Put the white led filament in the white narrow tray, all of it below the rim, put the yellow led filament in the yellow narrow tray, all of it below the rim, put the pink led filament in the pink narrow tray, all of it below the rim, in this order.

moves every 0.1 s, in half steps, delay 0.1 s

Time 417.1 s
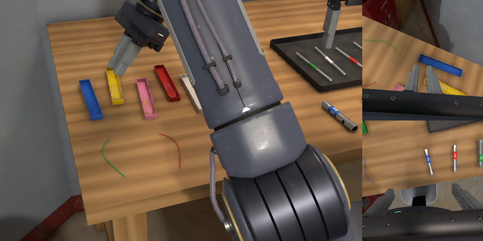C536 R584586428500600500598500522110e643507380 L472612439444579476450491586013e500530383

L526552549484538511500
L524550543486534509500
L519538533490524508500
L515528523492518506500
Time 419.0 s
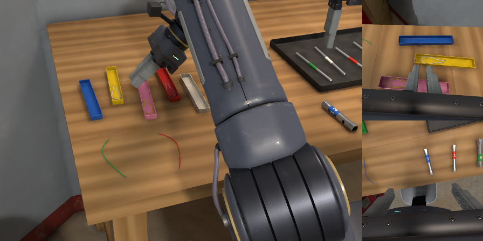C536 R584586427500600500598500522110e643507380 L476625450431571484477500597013e506540394

L466520491498500500497
L466520491
L470520491
L478518493
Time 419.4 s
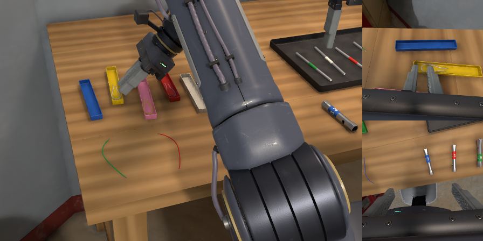C536 R584586427500600500598500522110e643507380 L469629448431571483476501597015e502542395

L488514496
L496508498
L500506498
hold
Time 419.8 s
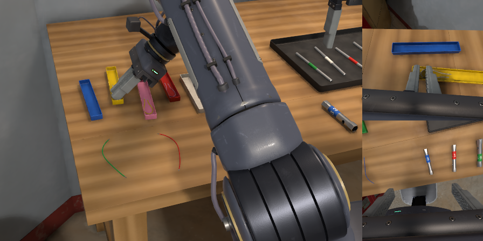C536 R584586427500600500598500522110e643507380 L467632448431571483477501597011e502543395

hold
L502500498500500500497
hold
hold
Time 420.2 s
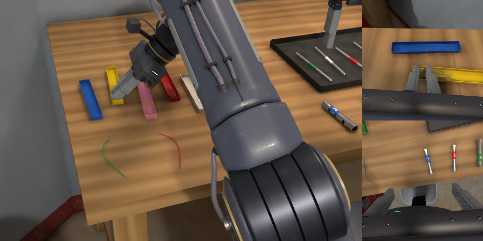C536 R584586427500600500598500522110e643507380 L467632448431571483476501597011e502543395

hold
L500498498500500500497
hold
hold
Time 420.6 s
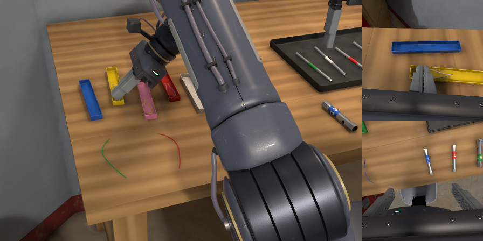C536 R584586427500600500598500522110e643507380 L467632448431571483477501597000e502543395

hold
hold
hold
L500490500
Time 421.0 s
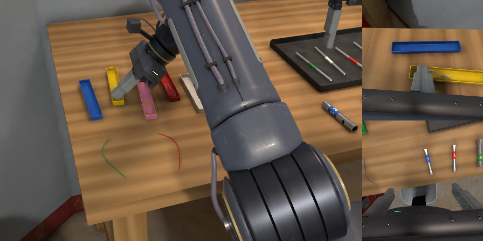C536 R584586427500600500598500522110e643507380 L467632448431571483477501597000e502543395

L500480504e494498496
L498466512
L495460520
L493452528
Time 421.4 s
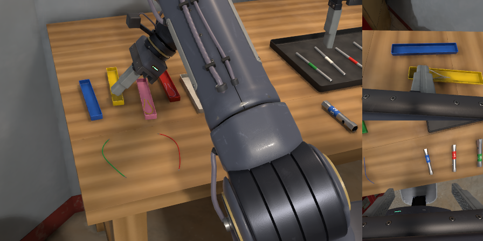C536 R584586427500600500598500522110e643507380 L466628449431571483476501597000e501542394

L493448534
L493448532
L497452528
L509460520
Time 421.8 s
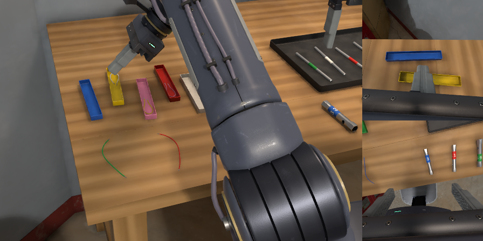C536 R584586427500600500598500522110e643507380 L465618456431571483476501597000e503543395

L525468517
L540480511502498502500
L552488510
L560496508500498500500
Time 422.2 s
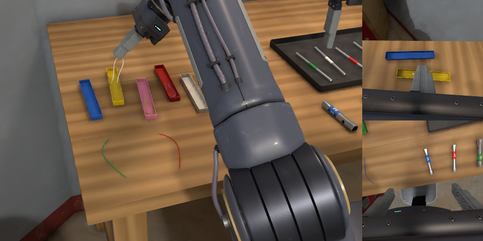C536 R584586427500600500598500522110e643507380 L470612460431571483476500597000e507542397

L564498508500498500500
L564500506500496500500
L562502504
L562500504500498500500
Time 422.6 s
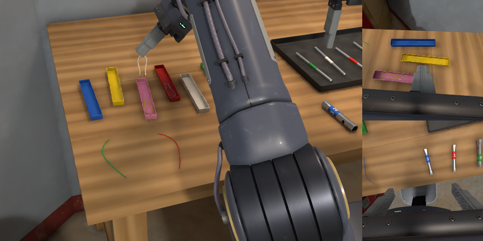C536 R584586427500600500598500522110e643507380 L483612462432570481474500597000e514544400

L558498504500498500500
L556498506500498500500
L552500504500498500500
L548500504500498500500e522518513
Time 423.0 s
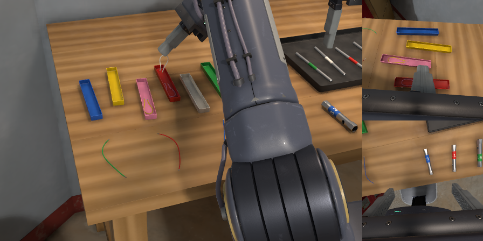C536 R584586427500600500598500522110e643507380 L495612463432570481473500596000e521546402

L542498502
L536498501500498500500
L532498501
L526500501
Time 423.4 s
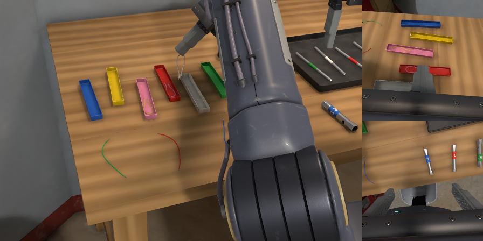C536 R584586427500600500598500522110e643507380 L504612464432570480471500596000e525548404

L520500501
L514500501
L510498500
L506498498
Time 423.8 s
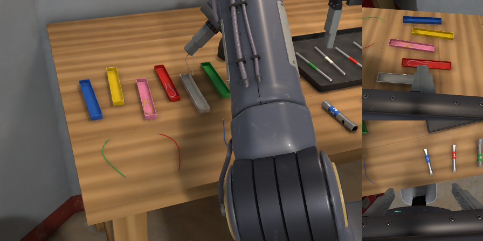C536 R584586427500600500598500522110e643507380 L508612465432570479471500596000e527549404

hold
hold
L500498498
hold
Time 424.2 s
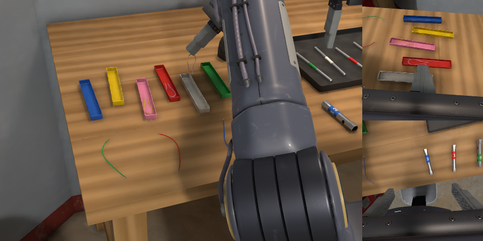C536 R584586427500600500598500522110e643507380 L508612465432570479471500596000e527549404

hold
hold
hold
hold
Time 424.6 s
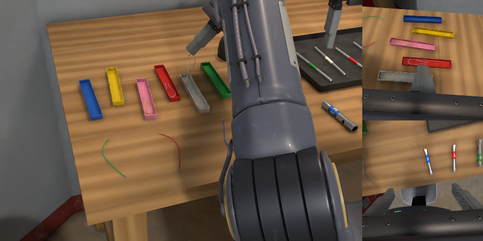C536 R584586427500600500598500522110e643507380 L508612465432570479471500596000e527549404

hold
hold
hold
hold
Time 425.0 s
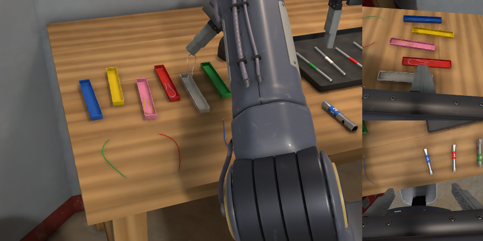C536 R584586427500600500598500522110e643507380 L508612465432570479471500596000e527549404

hold
hold
hold
hold
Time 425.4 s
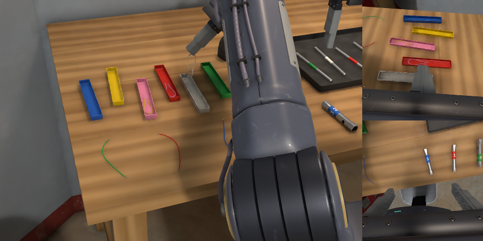C536 R584586427500600500598500522110e643507380 L508612465432570479471500596000e527549404

hold
hold
hold
hold
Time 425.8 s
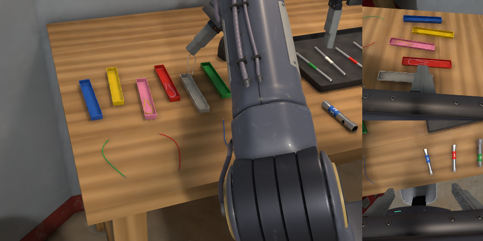C536 R584586427500600500598500522110e643507380 L508612465432570479471500596000e527549404

hold
hold
hold
hold
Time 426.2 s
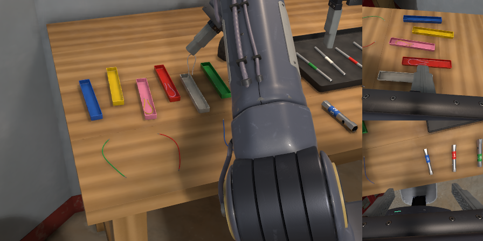C536 R584586427500600500598500522110e643507380 L508612465432570479471500596000e527549404

hold
hold
hold
L500504496
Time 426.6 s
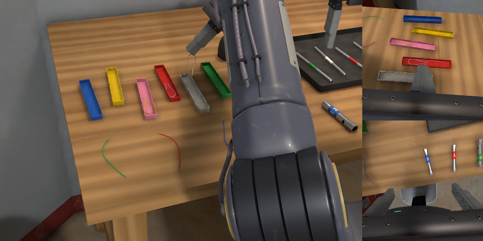C536 R584586427500600500598500522110e643507380 L508612465432570479471500596000e527549404

L500508496
L500510496
L500508496
L496506492
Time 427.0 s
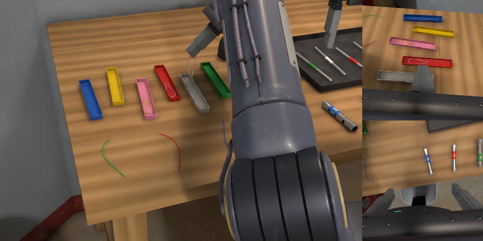C536 R584586427500600500598500522110e643507380 L508614464432570479471500596000e527549405

L494504488
L495500486
L499500486
L501500484
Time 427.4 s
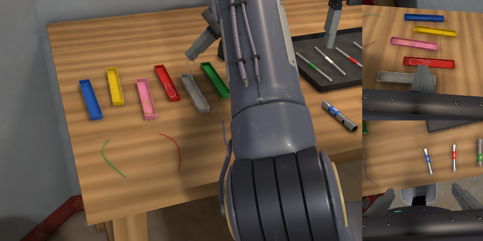C536 R584586427500600500598500522110e643507380 L508615463432570480472500596000e525547403

L505502480
L507506476
L509512470
L511520462
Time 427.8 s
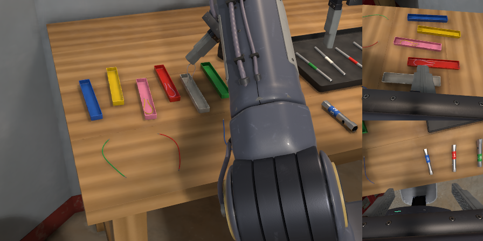C536 R584586427500600500598500522110e643507380 L509616459432570480472500596000e524544402

L514524456
L514528454
L514532454
L512534458
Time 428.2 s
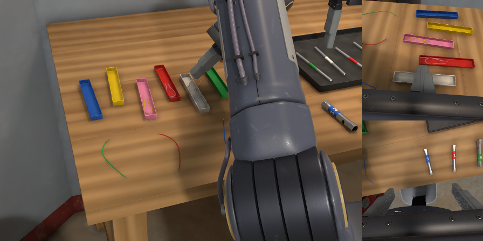C536 R584586427500600500598500522110e643507380 L511622450432570480472500596000e523541400

L511534462
L507532472
L505530482
L502524488e492512506
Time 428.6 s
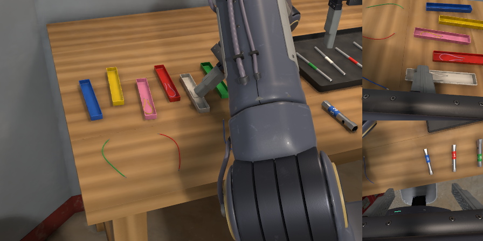C536 R584586427500600500598500522110e643507380 L513629444432570480472500596000e523541400

L502516492
hold
hold
hold
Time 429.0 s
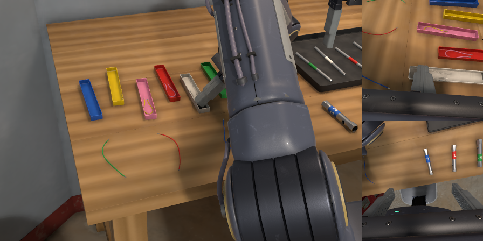C536 R584586427500600500598500522110e643507380 L514632442432570479471500596000e523543401

hold
hold
hold
hold
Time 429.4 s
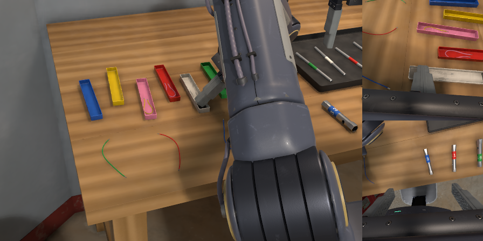C536 R584586427500600500598500522110e643507380 L514632442432570479471500596000e522543401

L500500498502500498514
hold
L500498498500500500500
hold
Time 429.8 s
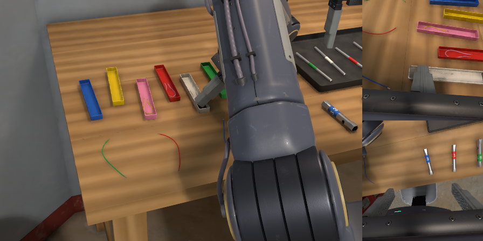C536 R584586427500600500598500522110e643507380 L514632442433571480471500596001e522542400

hold
hold
L498496498
L498490498
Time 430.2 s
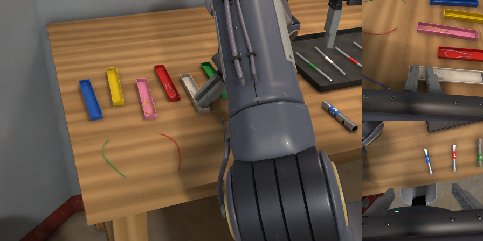C536 R584586427500600500598500522110e643507380 L514632443432571480471500596014e522542400

L500484498
L502476498
L492470494
L472466487500502500500
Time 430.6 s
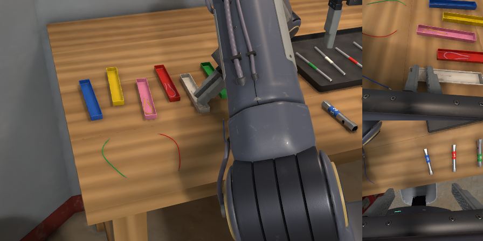C536 R584586427500600500598500522110e643507380 L514628443432571480472500596014e522540399

L453470480500504500500
L441482476500508500500
L439494476500508500500
L447502478500506500500
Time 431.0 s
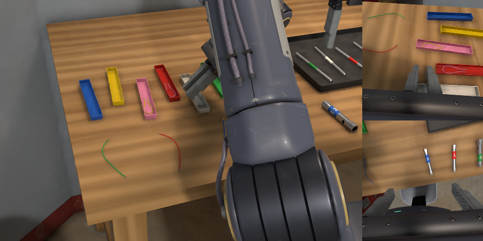C536 R584586427500600500598500522110e643507380 L504624439432571483475500597014e515533393

L461504483500504500500
L480502489
hold
hold
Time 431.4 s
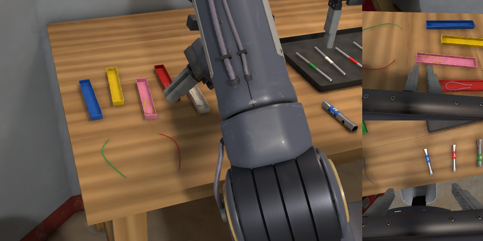C536 R584586427500600500598500522110e643507380 L497624436431571484478500597014e512532391

L488504498500500500497
L476510495
L466514493500502500500
L464516495
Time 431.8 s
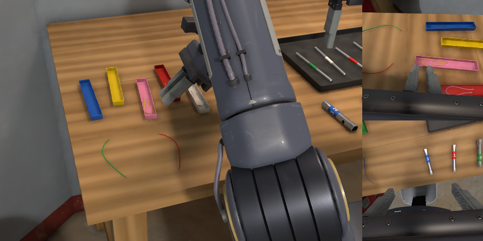C536 R584586427500600500598500522110e643507380 L493626436431571484478500598012e510533391

L466518495
L468520495502500502500
L478518493
L488514496
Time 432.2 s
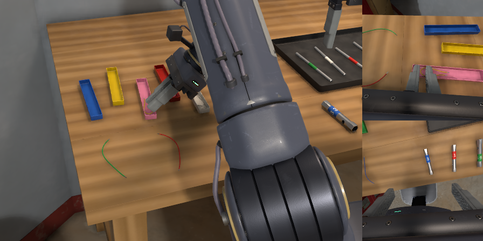C536 R584586427500600500598500522110e643507380 L486630435430570485478500598011e508534391

L496510498
L500508498
hold
hold
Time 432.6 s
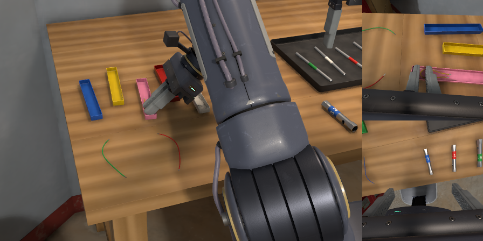C536 R584586427500600500598500522110e643507380 L486632435430570485479499598011e508535392

L500500498500500500497
hold
hold
hold
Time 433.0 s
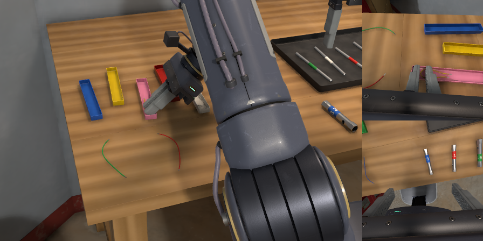C536 R584586427500600500598500522110e643507380 L486632435430570485478500598006e508535392

L500500500500500498497
hold
hold
hold
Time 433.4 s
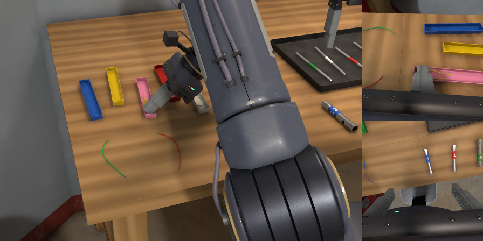C536 R584586427500600500598500522110e643507380 L486632435431571485478500598000e507535392

hold
hold
L500490500
L500480502
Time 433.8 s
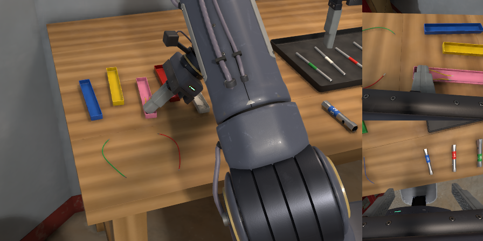C536 R584586427500600500598500522110e643507380 L486632435431571485478500598000e507535391

L498468512
L495458520
L493450530
L493448534
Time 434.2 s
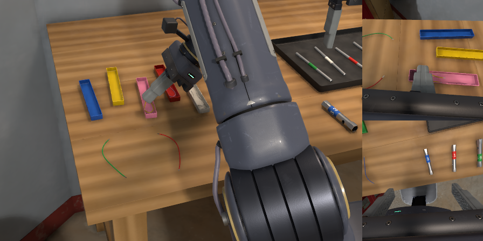C536 R584586427500600500598500522110e643507380 L485624439431571485479500598000e508533390

L493448532e498498498
L493452528e496500498
L487460528
L483470531
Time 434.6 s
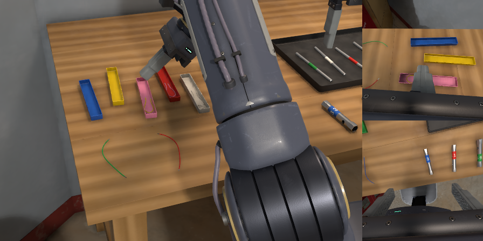C536 R584586427500600500598500522110e643507380 L483614446431571485478500598000e507532389

L475480533
L471488535
L469496537
L471500537
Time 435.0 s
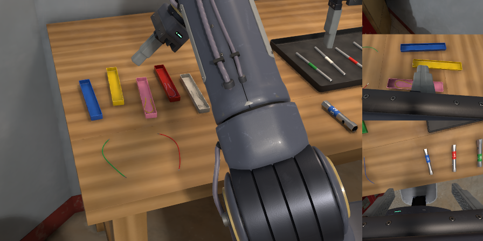C536 R584586427500600500598500522110e643507380 L477612453431571485478500598000e507536392

L469502537
L469500535
L469500533
L473500531500498502500
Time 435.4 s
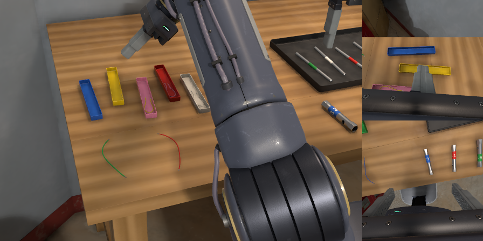C536 R584586427500600500598500522110e643507380 L471612461431571484478500598000e507543397

L475498529
L477498527
L479498523502500500500
L483498517
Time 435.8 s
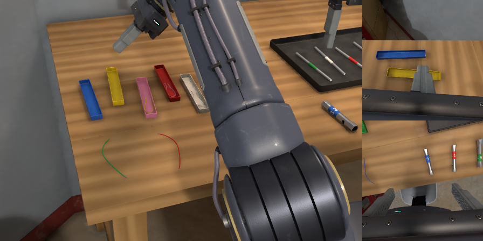C536 R584586427500600500598500522110e643507380 L466612467431570483477500597000e507550401

L487498516
L490498512
L492500508
L494498504
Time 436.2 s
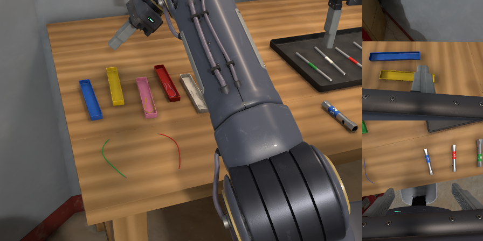C536 R584586427500600500598500522110e643507380 L463612470431571484477500597000e508554403

L498498502
hold
L500498500
hold
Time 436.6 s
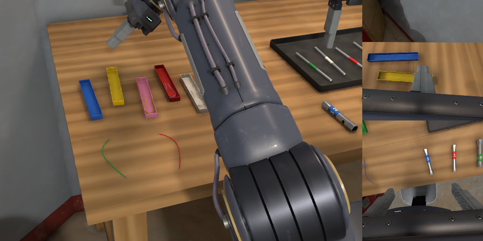C536 R584586427500600500598500522110e643507380 L463612471431570484477500597000e508555403

hold
hold
L523502477500500500514
L546506454
L568510432
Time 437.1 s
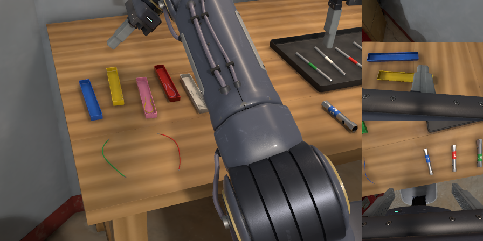C536 R584586428500600500598500522110e643507380 L465613468431570484477500597000e508549401

L579516423e499438464
L585524417500500500500
L585530415
L583532417
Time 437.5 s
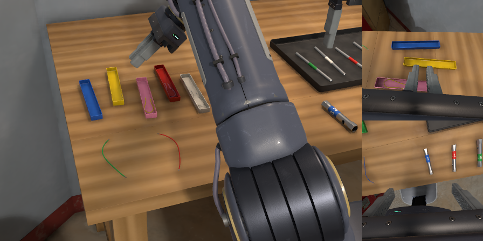C536 R584586427500600500598500522110e643507380 L481617453430570485478499598014e509537394

L575530427
L556524444500500498500
L542520457
L521510477
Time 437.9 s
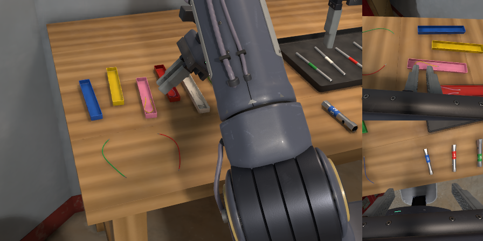C536 R584586427500600500598500522110e643507380 L495623439431570485478499598014e512532391

hold
L500500498
hold
hold
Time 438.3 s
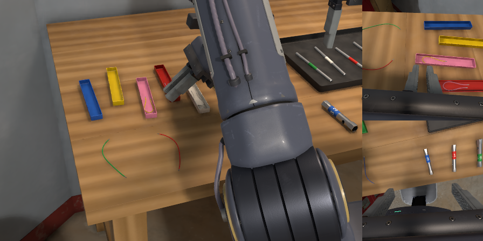C536 R584586427500600500598500522110e643507380 L497624437431571485478499598014e512532391

hold
L490504496500500500497
L478510495
L466514493
L464518491498500500500
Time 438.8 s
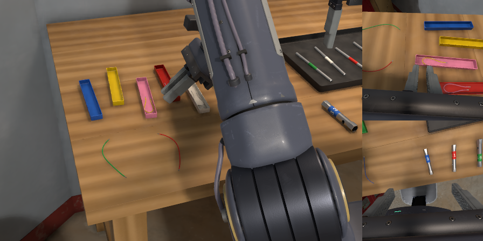C536 R584586427500600500598500522110e643507380 L494626437431571485478500598011e511533391

L464520491
L470520493
L480516495
L488512496
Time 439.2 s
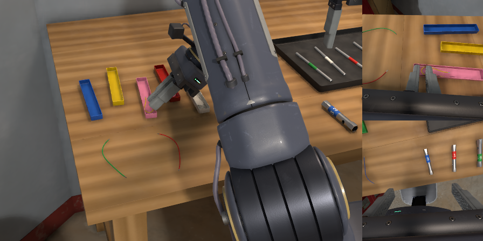C536 R584586427500600500598500522110e643507380 L487630436431570484478501598011e508535391

hold
hold
L500498498
hold
hold
